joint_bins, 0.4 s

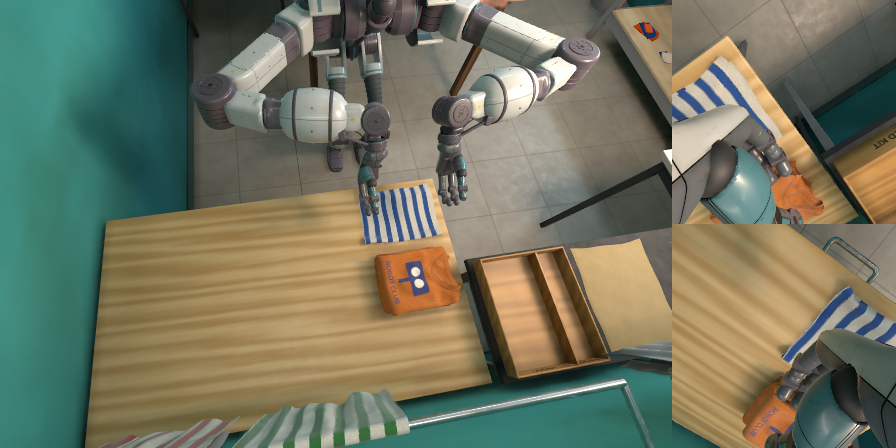R joints 134 47 -90 125 54 -83 -99, 780 -135 977, 99 -1 -17, -17 0 -99, 40, tips 21 28 153, 30 88 154, 6 88 155. L joints 134 46 -91 124 54 -82 -100, 786 131 977, 99 0 -17, 17 0 99, 40, tips 21 -28 153, 30 -88 155, 6 -89 154. Torso joints 265. Base. Camera 1103 -326 1814, -32 8 -94, 16 99 3

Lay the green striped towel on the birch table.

122 122 125 111 83 145 129 87 128 128 128 128 128 128 128 128 128 122 121 125 112 81 145 130 86 128 128 128 128 128 128 128 128 128 128 128 128 128
